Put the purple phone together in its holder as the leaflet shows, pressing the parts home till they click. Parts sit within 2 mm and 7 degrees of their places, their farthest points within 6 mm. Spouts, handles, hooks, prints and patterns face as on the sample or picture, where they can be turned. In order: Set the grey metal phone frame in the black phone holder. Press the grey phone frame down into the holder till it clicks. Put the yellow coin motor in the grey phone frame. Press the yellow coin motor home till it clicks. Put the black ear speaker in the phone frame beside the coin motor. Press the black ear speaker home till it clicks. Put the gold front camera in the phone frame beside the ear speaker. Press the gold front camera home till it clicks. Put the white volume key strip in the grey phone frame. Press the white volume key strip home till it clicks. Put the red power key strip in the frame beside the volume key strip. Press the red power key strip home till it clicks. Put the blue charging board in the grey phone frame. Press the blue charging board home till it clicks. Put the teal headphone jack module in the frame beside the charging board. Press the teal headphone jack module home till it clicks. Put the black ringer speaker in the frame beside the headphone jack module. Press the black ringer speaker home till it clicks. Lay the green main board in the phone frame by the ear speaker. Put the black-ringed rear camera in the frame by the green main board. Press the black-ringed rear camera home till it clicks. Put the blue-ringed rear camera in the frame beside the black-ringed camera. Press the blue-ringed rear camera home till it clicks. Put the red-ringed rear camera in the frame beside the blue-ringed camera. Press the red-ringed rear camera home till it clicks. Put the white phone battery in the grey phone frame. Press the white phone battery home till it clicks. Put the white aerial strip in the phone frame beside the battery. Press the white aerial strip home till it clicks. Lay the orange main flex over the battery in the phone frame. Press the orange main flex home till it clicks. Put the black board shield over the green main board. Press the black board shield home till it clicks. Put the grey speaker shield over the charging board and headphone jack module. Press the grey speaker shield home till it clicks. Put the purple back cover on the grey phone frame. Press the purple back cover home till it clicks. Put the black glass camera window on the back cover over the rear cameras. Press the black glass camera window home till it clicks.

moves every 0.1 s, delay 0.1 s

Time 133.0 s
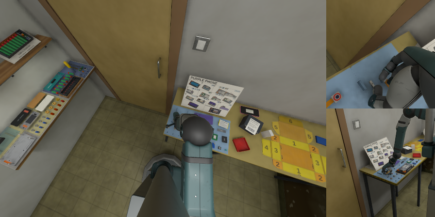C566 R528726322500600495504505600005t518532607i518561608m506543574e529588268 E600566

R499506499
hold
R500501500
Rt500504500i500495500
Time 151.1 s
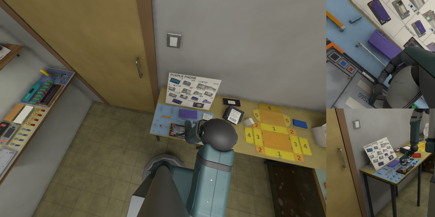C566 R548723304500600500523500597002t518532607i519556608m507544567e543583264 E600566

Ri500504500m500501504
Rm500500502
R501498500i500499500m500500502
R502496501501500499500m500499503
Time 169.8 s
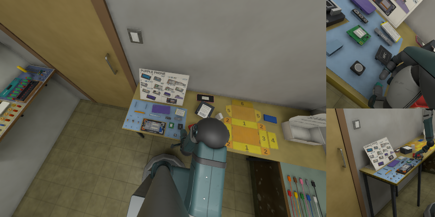C566 R539726288499600500519500598006t518531607i518562608m506543574e539585266 E600566

Ri500495500
Ri501495500
Rt500501500i501495500
Rt500501500i501495500
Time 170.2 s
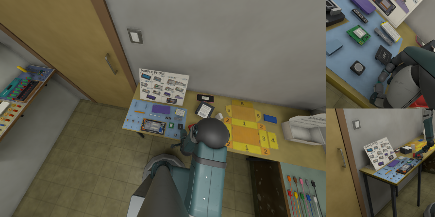C566 R539726288499600500519500598000t518536607i519556608m506543574e540585266 E600566

Rt500498499i500499499
Rt500501498i500498498m500500498
Rm500500497
R500498500i500497499m500500497
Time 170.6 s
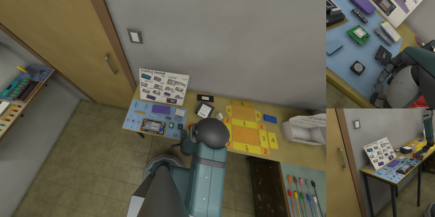C566 R539726288499600500519500598000t517535606i519554607m506543573e539585266 E600566

R500494500m500500497
R500488502t501503499m500500497
R501483505m500500497
R502483509m500500497
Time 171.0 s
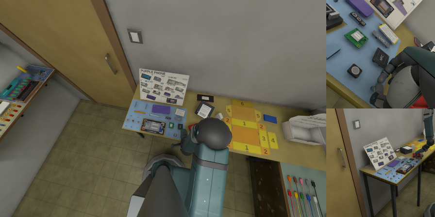C566 R539722289499600500519500598000t517535606i519554608m506544569e539583265 E600566

R502486511
R502492508
hold
hold
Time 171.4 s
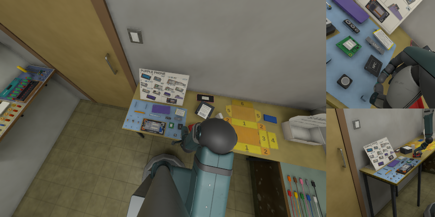C566 R540718292499600500519500598000t518535606i519554608m506544567e539577263 E600566

hold
B496500500
B486500500
B472500499
B458500499
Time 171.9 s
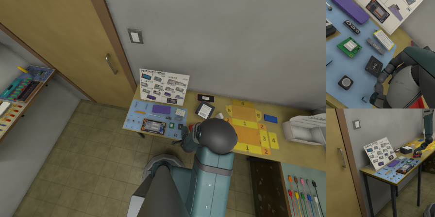C566 R540718292499600500519500598000t518535606i519554608m506544567e538577263 E600566

B448500499
B442500499
R500499500 B440500499
B443500499
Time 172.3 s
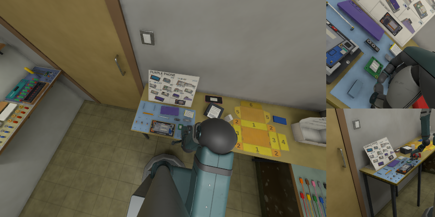C566 R540718292499600500519500598000t518535606i519554608m506544567e539577263 E600566

B449500499
B459500499
B472500499
B487500499
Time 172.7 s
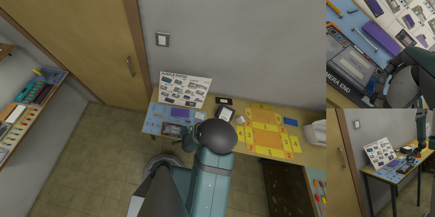C566 R541717292499600500519500598000t518535606i519554608m506544567e540577262 E600566

hold
hold
hold
hold
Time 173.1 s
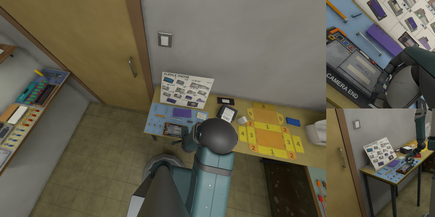C566 R540718292499600500519500598000t518535606i519554608m506544567e538577263 E600566

hold
hold
R509501508500501500500
R516502516500502499500
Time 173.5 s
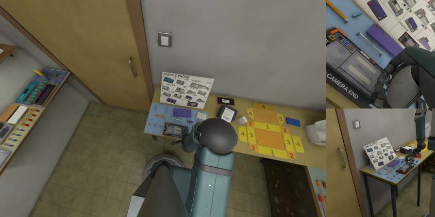C566 R540718292499600500519500598000t518535606i519554608m506544567e539577263 E600566

R517505517500502499500
R513507513
R507505507
R503502502
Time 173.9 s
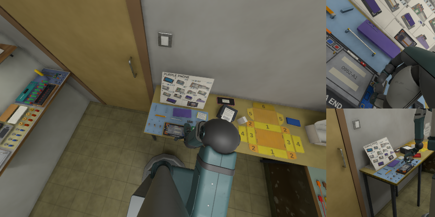C566 R546720299500600500522500598000t518535606i519554608m506544567e542579263 E600566

hold
hold
R500503499
R500505499
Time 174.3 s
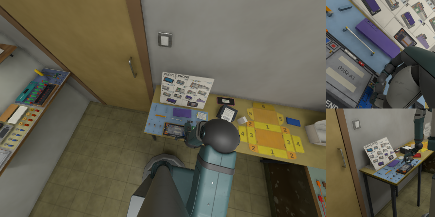C566 R547720299501600500522500598000t518535606i519554608m506544567e543580263 E600566

R500505499
R500504499t500502499
Rt500501500i500499500
R500501500500500500500t500499500i500501500
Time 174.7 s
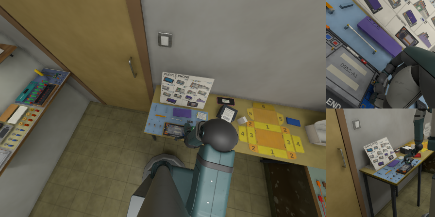C566 R547722299501600500522500598000t518535606i519554608m506544567e543582264 E600566

Rt500496501i500503500
Rt500495501i499505500
Rt500495501
R500500499
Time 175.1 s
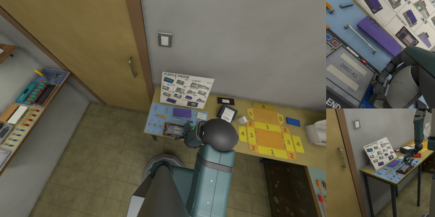C566 R547722299501600500522500598002t518533606i518557608m506544567e543582264 E600566

Rt500497501
Rt500497501
R500498500
R501496500501500500500t500497501
R506496505504501499500t500501500i500502499m500500502
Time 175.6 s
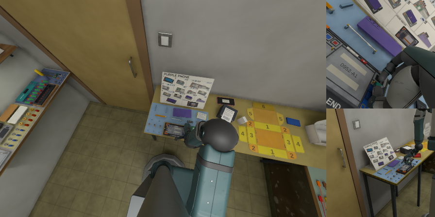C566 R547722299501600500522500598006t518530606i518559608m506544567e543581264 E600566

R511496510506501497500t500503500m500500504
R509498508505500498500t500504500i500502500m500500505
R504499503502500499500m500500505
Rm500500502
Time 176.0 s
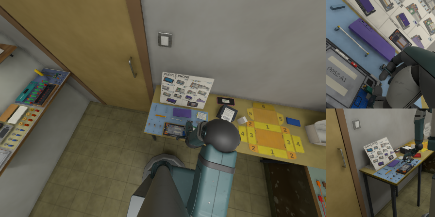C566 R550721302503600506523493597006t518531607i518561607m506543570e544582264 E600566

Rm500500502
R499500500
R495501501500500501500m500500502
R491503501501500502500
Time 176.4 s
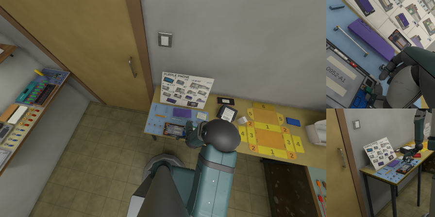C566 R550721302503600506523493597004t518533607i518561608m506543573e544582264 E600566

R492505501
R497507500
R500508499
R500508498
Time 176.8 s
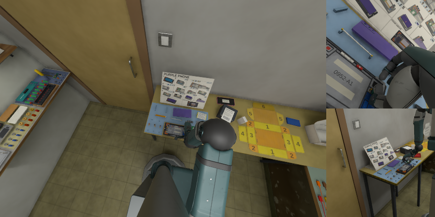C566 R548722303501600507523493597003t518534605i518561608m506543574e543584265 E600566

R500507499t500497502
Rt500496504
hold
Rt500495505
R500504499499500500500t500488505i499506500
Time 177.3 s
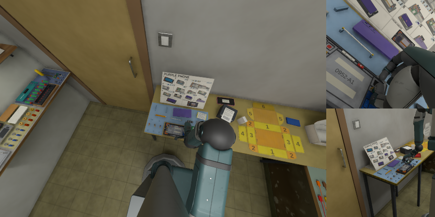C566 R548723303501600507523493597002t518535603i518561608m506543574e543584265 E600566

R500497496498500500500t500485506i499507500
R499489491496500501500t499484506
R497486486496500501500t500488504
R497489484496500501500t500500499
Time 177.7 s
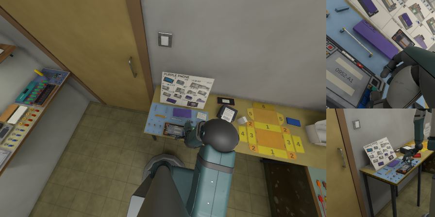C566 R547720300501600503523497597020t517521609i517568608m506543574e543581263 E600566

R498495490t500505497
Rt500506497
hold
hold
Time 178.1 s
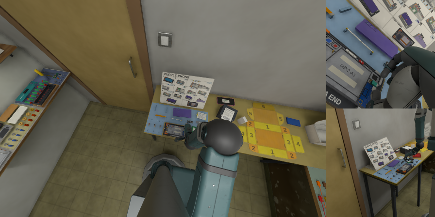C566 R547718296500600500523500597016t517524607i517568608m506543574e543577262 E600566

R500499499t500501500 B504500500
B516500500
B531500500
B545500500
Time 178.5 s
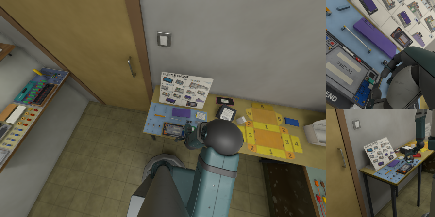C566 R548717296500600500523500597015t517525607i517568608m506543574e543577262 E600566

B552500500
B553500500
B546500500
B535500500
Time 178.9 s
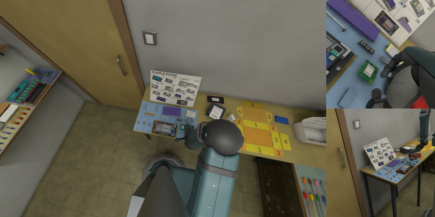C566 R546718296500600500523500597015t517525607i517568608m506543574e540577263 E600566

B519500500
hold
hold
hold
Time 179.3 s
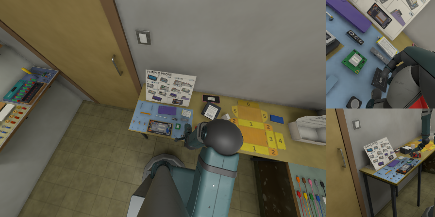C566 R546718296500600500523500597015t517525607i517568608m506543574e543577262 E600566

hold
hold
hold
R499500498
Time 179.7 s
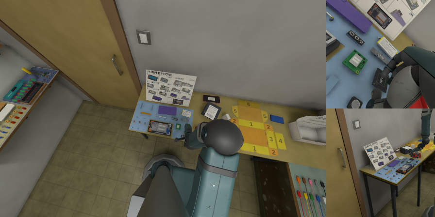C566 R547718296500600500523500597015t517525607i517568608m506543574e543577262 E600566

R496501490500499499500
R493503481500498499500
R492506481499497499500
R494508485499498499500
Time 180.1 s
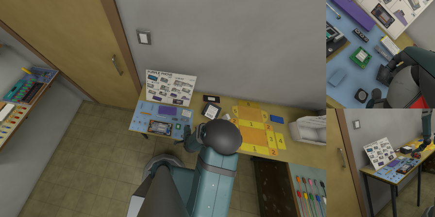C566 R545718291501600500521500598015t517525607i517568608m506543574e542577262 E600566

R497507491
R499503497500499500500
hold
hold
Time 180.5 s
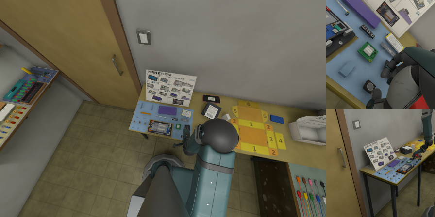C566 R544721288502600499519500598015t517525607i517568608m506543574e542580263 E600566

R498503500
R496507500
R495510500500500501500
R496511500
